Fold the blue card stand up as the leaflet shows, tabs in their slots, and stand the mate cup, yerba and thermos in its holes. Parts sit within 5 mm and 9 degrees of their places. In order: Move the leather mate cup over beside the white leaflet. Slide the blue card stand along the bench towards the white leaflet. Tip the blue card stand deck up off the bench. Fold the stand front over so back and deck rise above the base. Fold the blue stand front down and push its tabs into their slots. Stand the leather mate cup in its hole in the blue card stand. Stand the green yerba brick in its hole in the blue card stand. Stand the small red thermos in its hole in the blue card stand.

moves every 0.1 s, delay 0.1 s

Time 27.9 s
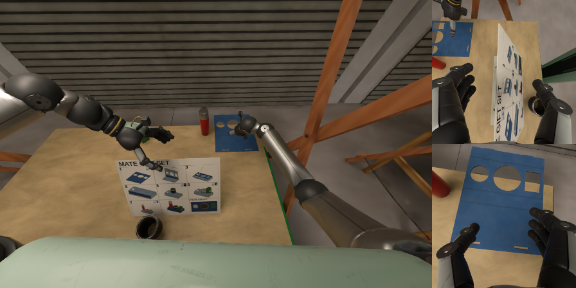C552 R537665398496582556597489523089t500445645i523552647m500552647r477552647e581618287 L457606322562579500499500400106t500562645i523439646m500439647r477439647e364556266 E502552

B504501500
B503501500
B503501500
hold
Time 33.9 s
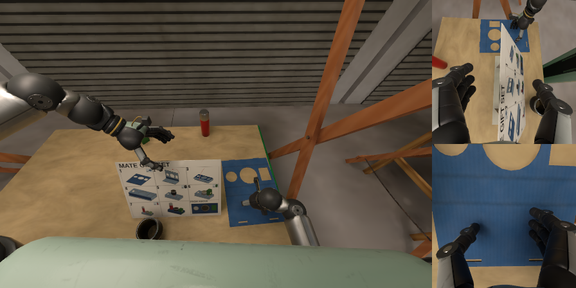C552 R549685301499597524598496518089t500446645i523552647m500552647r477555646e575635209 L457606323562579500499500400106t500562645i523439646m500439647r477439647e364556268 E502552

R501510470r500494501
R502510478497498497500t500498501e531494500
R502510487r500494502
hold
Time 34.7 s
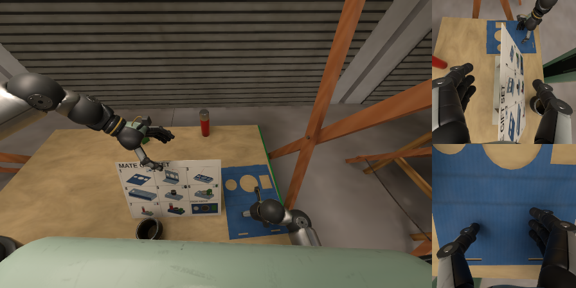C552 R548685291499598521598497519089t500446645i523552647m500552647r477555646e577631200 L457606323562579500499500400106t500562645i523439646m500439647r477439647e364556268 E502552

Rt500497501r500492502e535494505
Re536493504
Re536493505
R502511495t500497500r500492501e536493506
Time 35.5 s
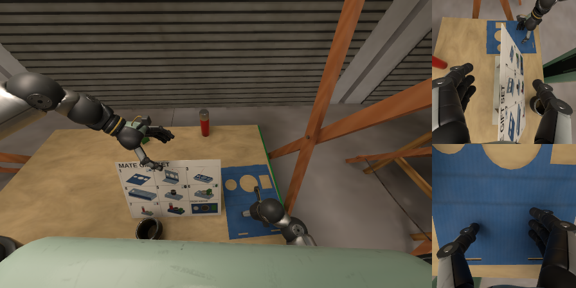C552 R548685291499598521598497519090t500445645i523552647m500552647r477553647e582629197 L457606323562579500499500400106t500562645i523439646m500439647r477439647e364556268 E502552

R500486510e488506508
R501477521t500501500r500500499e469511513
R500475528r500505499e461513522
R499475532t500502500r500506499e464514531
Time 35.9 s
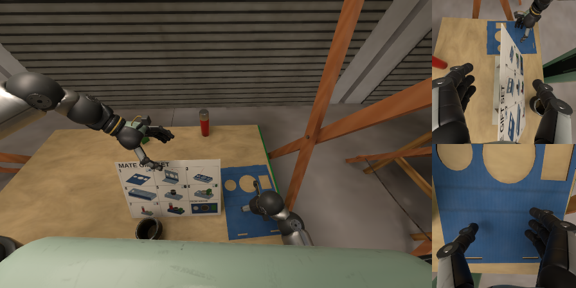C552 R548678297500598520598495521091t500443645i523552647m500552647r477547647e574631200 L457606323562579500499500400106t500562645i523439646m500439647r477439647e363556268 E502552

R500479528e475511531
R501484521e484508525
R501491511e493504515
Re499501506
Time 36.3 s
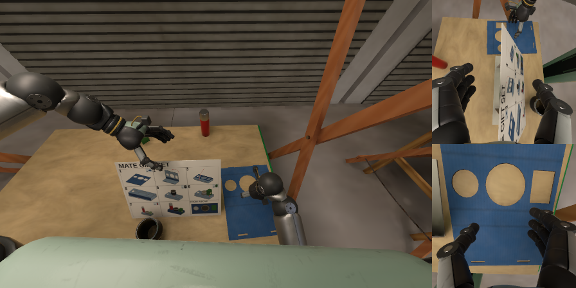C552 R548670308501598520598495521090t500445645i523552647m500552647r477552647e562636211 L457606323562579500499500400106t500562645i523439646m500439647r477439647e364556267 E502552

hold
hold
hold
hold
hold
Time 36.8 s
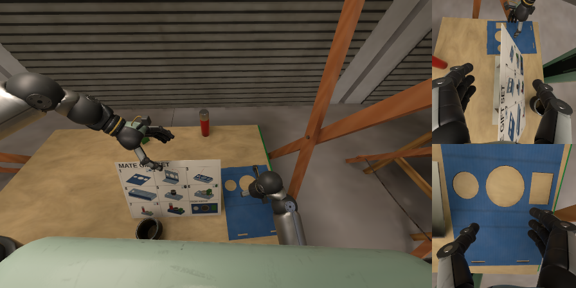C552 R547670308501598520598495521090t500445645i523552647m500552647r477552647e561636212 L457606323562579500499500400106t500562645i523439646m500439647r477439647e363556268 E502552

R502500499
hold
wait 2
B494498500
B483495501
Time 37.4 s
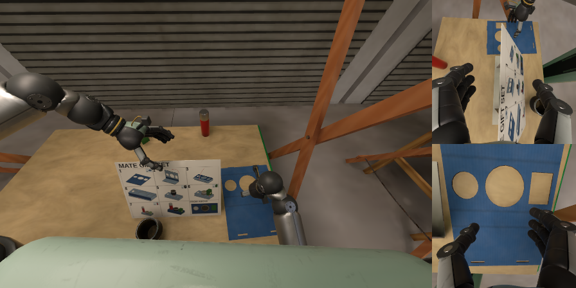C552 R548670308501598520598495521090t500445645i523552647m500552647r477552647e562636211 L457606323562579500499500400106t500562645i523439646m500439647r477439647e364556267 E502552

B469491502
B457488503
B448485504
B444484504
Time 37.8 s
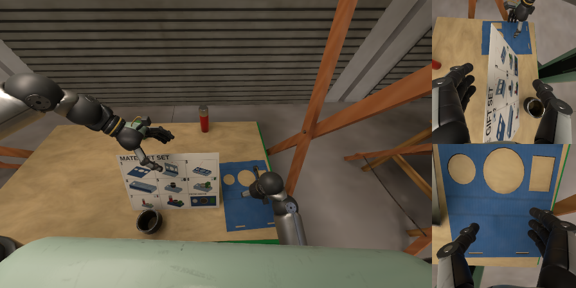C552 R548670307501598520598495521090t500445645i523552647m500552647r477552647e562636209 L457606321562579499499500400106t500562645i523439646m500439647r477439647e364556265 E502552

B443484504
B447485504
B453487503
B463490502
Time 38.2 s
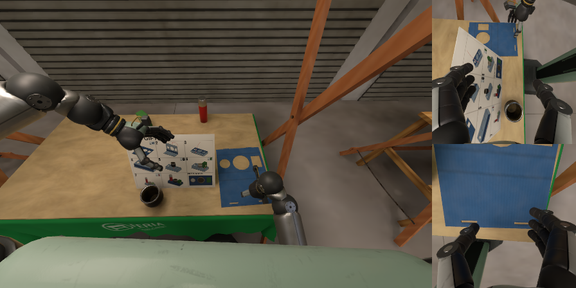C552 R548670309501598521598495521090t500445645i523552647m500552647r477552647e561637213 L457606323562579500499500400106t500562645i523439646m500439647r477439647e363556268 E502552

B476493502
B489496501
hold
hold
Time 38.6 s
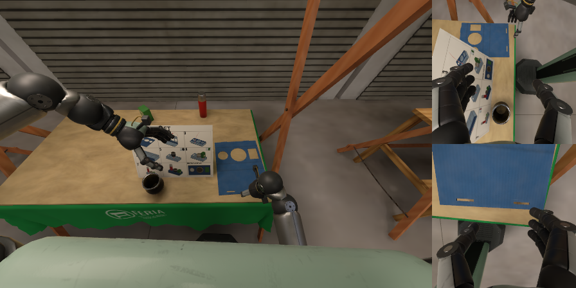C552 R547670309501598521598495521090t500445645i523552647m500552647r477552647e561637214 L456606323562579500499501400106t500562645i523439646m500439647r477439647e363556270 E502552

hold
hold
hold
hold
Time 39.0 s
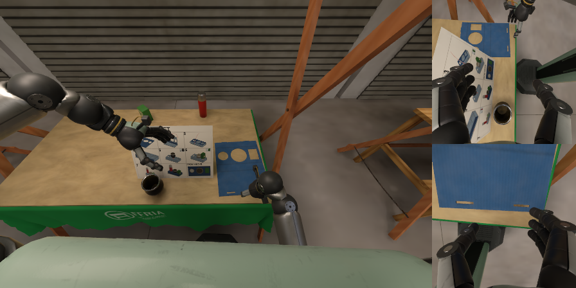C552 R548670308501598520598495521090t500445645i523552647m500552647r477552647e561636211 L457606322562579499499500400106t500562645i523439646m500439647r477439647e364556267 E502552

hold
hold
hold
Ri500501500r500501500
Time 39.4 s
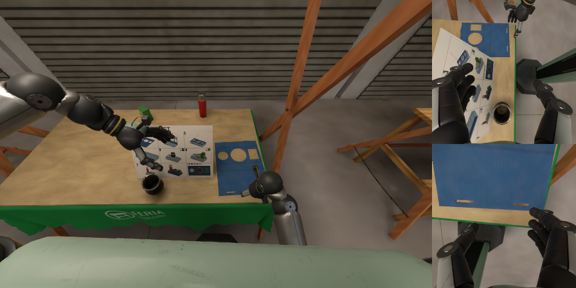C552 R548670308501598520598495521090t500445645i523552647m500552647r477552647e561636212 L457606323562579500499500400106t500562645i523439646m500439647r477439647e363556267 E502552

Rt500498501i500507500m500503501r500507500
Rt500491501i500518498m500510501r500523497
Rt500484501i500537491m500516501r500536491
Rt500485500i500538487m500517499r500536487
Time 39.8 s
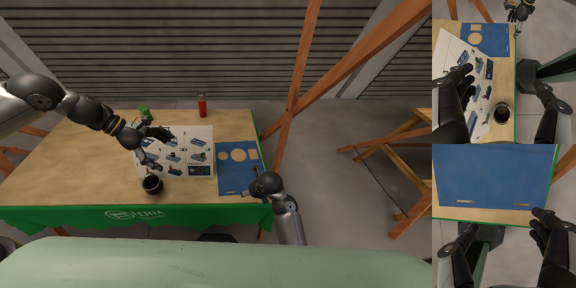C552 R548670308501598520598495521096t500442646i523559647m500556647r477560647e561636212 L457606323562579500499500400106t500562645i523439646m500439647r477439647e363556268 E502552

Ri500528487m500512499r500529485
Rt500493499i500514491r500517489
Rt500495499i500508493
Ri500506495
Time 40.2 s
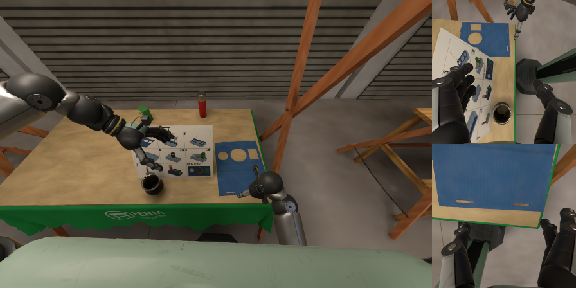C552 R548670308501598520598495521126t500427646i523598633m500574647r477601631e561636212 L457606323562579500499500400106t500562645i523439646m500439647r477439647e363556268 E502552

R501500500t500500499i500504497m500498500 L502499499t500499500i500502500m500501500r500501500
R505500506t500505500m500495500 L508503501502500501500t500495500i500505500m500504500r500505500
R510500514500501500500t500508500m500492500 L517508504505501502500i500505500
R515502525499502500500t500510500m500490500 L529514508509501504500i500506500m500505500r500505500
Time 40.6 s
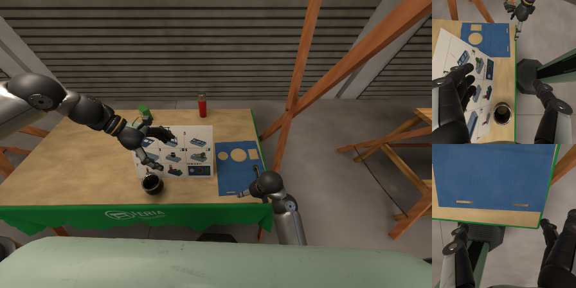C552 R549670310501598520598495521125t500428645i523603628m500570647r477602629e560637215 L459607324561579501499502400102t500560645i523441646m500441647r477442647e365557271 E502552

R519503535499503500500t500510500m500490500 L539519511511501505500i500506500m500505500r500505500
R520503542499503500500t500509499m500490499 L544522512513501506500t500498500i500506500m500505500r500505500
R518503545499503500500t500507499m500489499 L546523512514501506500t500498500i500506500m500505500r500505500
R513502546499503500500t500506500m500489500 L545524512514501505500t500497500i500506500m500505500r500505500
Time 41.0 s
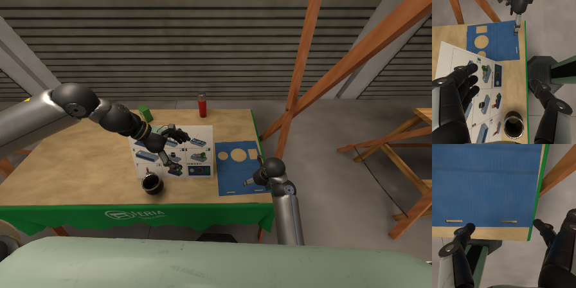C552 R555672324502598519598495517103t500438646i523603629m500559647r477602629e558639228 L473615328556582511496516401095t500558645i523447646m500445647r477447647e371562282 E502552

R509502547500503499500t500506499m500489500 L543526511514502506500t500496500i500506500m500505500r500505500e533519537
R505502548500503499500t500507500m500489497 L541528512515502506500t500496500i500506500m500505500r500505500e537519534
R501502548500503500500t500508500m500488492 L540530513516501506500t500495500i500506500m500505500r500505500
R495502548499503500500t500508500m500488488 L538534512516501506500t500495500i500505500m500505500r500505500
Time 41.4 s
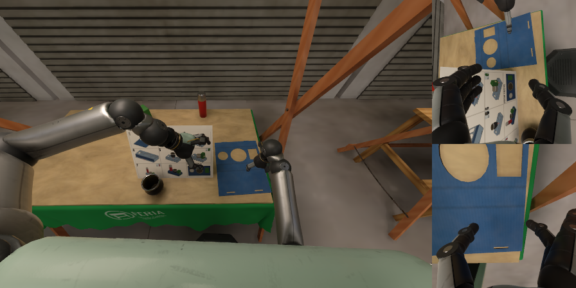C552 R559674345503599517599495513083t500445645i523603629m500546646r477602629e561638248 L491626334549583527492535407086t500555645i523454646m500451647r477452646e385571297 E502552

R491503547499503500500t500509498m500489487 L535537513516501507500t500495500i500505500m500505500r500505500
R488502544500503500500t500509495m500490491 L532539513516502507500t500495500i500505500m500505500r500505500
R485501540500503500500t500509492m500491496 L530541512516502506500t500495500i500505500m500505500r500505500e528532502
R487501530t500509489m500498499 L526542512516501506500t500495500i500505500m500505500r500505500e522527499
